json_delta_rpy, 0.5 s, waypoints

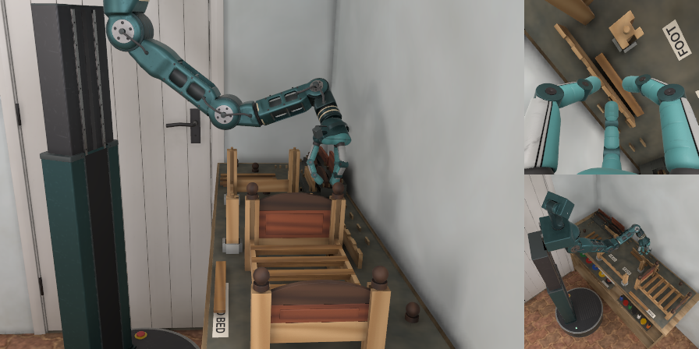R 654 9 188, 4 -24 -97, -72 67 -20, 32, tips 0 -24 153, 21 12 153, -21 12 153. Base. Camera 863 -1206 580, -30 91 -30, 95 32 2

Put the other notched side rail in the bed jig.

{"arm": {"position": {"x": 53.5, "y": 17.4, "z": 0.3}, "rotation": {"roll": 0.3, "pitch": -1.3, "yaw": 6.0}, "thumb": {"thumb_x": 0.0, "thumb_y": 0.5, "thumb_z": 0.3}, "index": {"index_x": 0.3, "index_y": 0.0, "index_z": 0.1}, "middle": {"middle_x": -0.1, "middle_y": 0.5, "middle_z": 0.1}}, "base": {"forward": -0.1, "left": 0.0, "turn_left": 0.0}}
